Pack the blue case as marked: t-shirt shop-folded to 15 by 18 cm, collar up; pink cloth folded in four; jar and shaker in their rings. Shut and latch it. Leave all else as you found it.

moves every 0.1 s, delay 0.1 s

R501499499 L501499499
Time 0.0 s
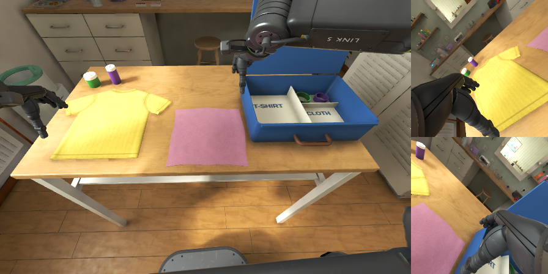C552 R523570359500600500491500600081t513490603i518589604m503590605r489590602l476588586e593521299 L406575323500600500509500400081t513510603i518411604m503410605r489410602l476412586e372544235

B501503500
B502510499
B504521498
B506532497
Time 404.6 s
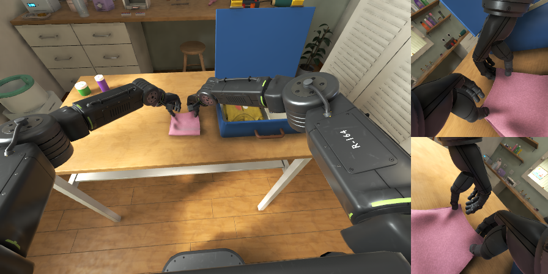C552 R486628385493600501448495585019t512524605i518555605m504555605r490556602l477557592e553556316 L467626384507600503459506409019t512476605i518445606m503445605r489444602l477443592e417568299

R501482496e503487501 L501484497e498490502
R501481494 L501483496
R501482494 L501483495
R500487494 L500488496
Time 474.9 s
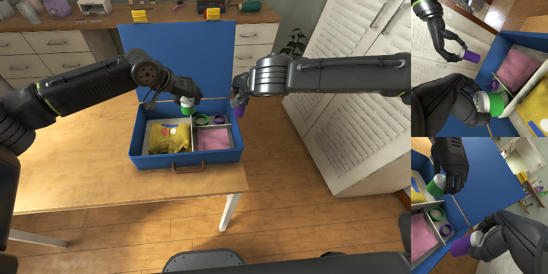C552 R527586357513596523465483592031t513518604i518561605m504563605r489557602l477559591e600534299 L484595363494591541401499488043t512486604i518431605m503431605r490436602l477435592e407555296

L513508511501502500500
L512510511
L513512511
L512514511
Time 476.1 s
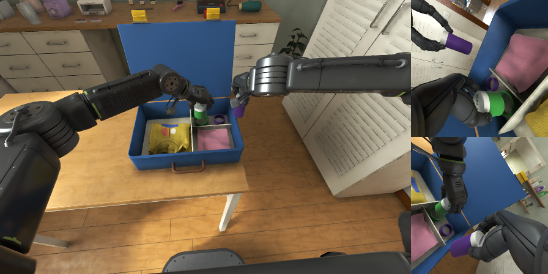C552 R527586357513596523465483592031t513518604i518561605m504563605r489557602l477559591e600534298 L494610373496591542400499491043t513486604i518431605m503431605r489436603l477435592e421563302

L499508499
hold
hold
hold
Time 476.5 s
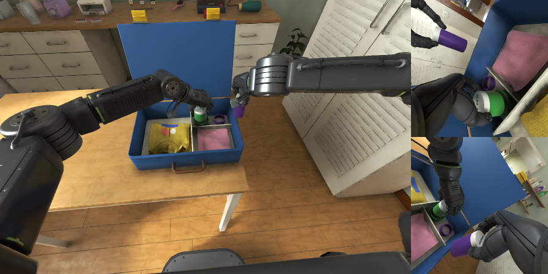C552 R527586357513596523465483592031t513518604i518561605m504563605r489557602l477559591e600534298 L494614373496591542400499491043t513486604i518431605m503431605r489436603l477435592e421565301

hold
L501500498
L502502499
L502503499
L501504499
L500504498
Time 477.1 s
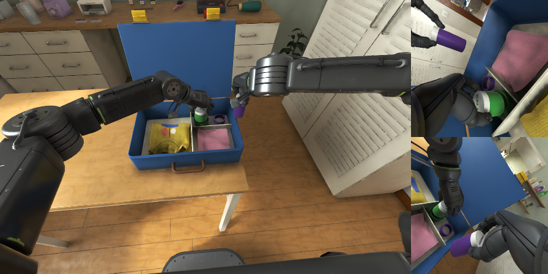C552 R527586357513596523465483592031t513518604i518561605m504563605r489557602l477559591e600534298 L494614373496591542400499491043t513486604i518431605m503431605r489436603l477435592e422565302

L499505498
L499505498
L499506499
L500506499
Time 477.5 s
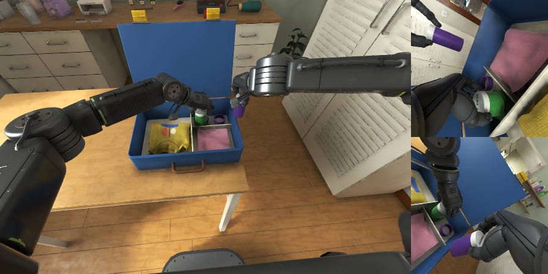C552 R527586357513596523465483592031t513518604i518561605m504563605r489557602l477559591e600534298 L494616373496591542400499491043t513486604i518431605m503431605r489436603l477435592e422566301

L500506499
L500506498
L499506498
L499505498
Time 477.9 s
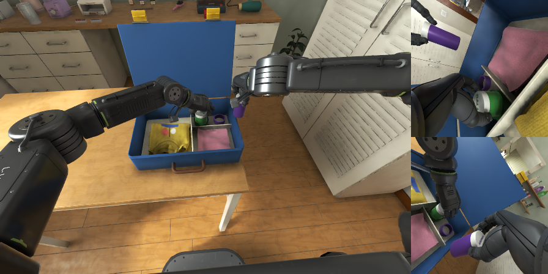C552 R527586357513596523465483592031t513518604i518561605m504563605r489557602l477559591e600534298 L494619373496591542400499491043t513486604i518431605m503431605r489436603l477435592e423568301

L499504499
L500503499
L500502499
hold
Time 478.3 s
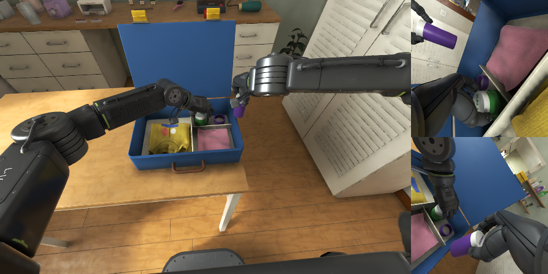C552 R527586357513596523465483592031t513518604i518561605m504563605r489557602l477559591e600534298 L494621373496591542400499491043t513486604i518431605m503431605r489436603l477435592e423569301

Lt500480495r500501499
hold
hold
L499500498
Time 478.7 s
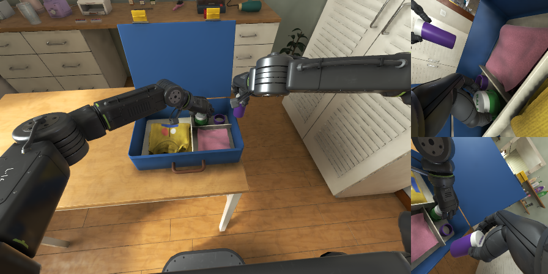C552 R527586357513596523465483592031t513518604i518561605m504563605r489557602l477559591e600534298 L494621373496591542400499491043t512487604i518431605m503431605r489436602l477435592e423569301

L499501499t500484498i499509499m501506499
Lt500495500i500503500m500502500
L500500499t500501500i500499500m500499500r500499500l500499500
Li500498500r500498500l500498500
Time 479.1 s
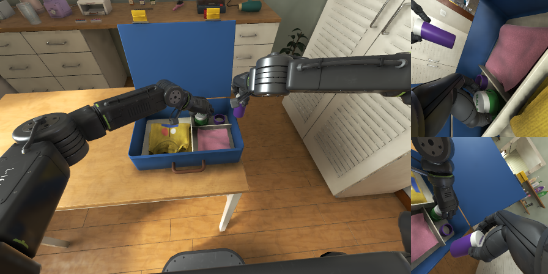C552 R527586357513596523465483592031t513518604i518561605m504563605r489557602l477559591e600534299 L494621373496591542400499491045t512488604i518431605m504431605r489436602l477435592e423569301

Lt500501500i500498500m500498500r500497500l500497500
Lt500501500i500498500m500498500
Lt500503500i500497500m500496500r500496500l500497500
L501499498i500498500m500498500l500497500
Lt500504500r500495500l500495500
L501499499t501506500i500499500m500499500r500494500l500494500
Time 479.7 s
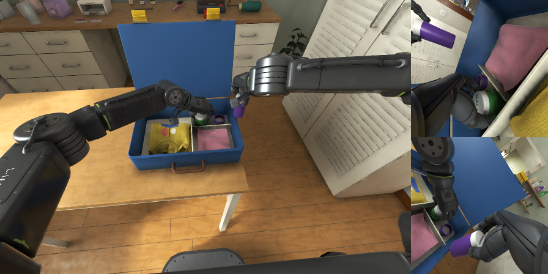C552 R527586357513596523465483592031t513518604i518561605m504563605r489557602l477559591e600534299 L494622373496591542400499491051t512491604i518427605m503426605r489431602l477430592e423569301

hold
L500499499r500498500
Lt500504500
Lt500504500
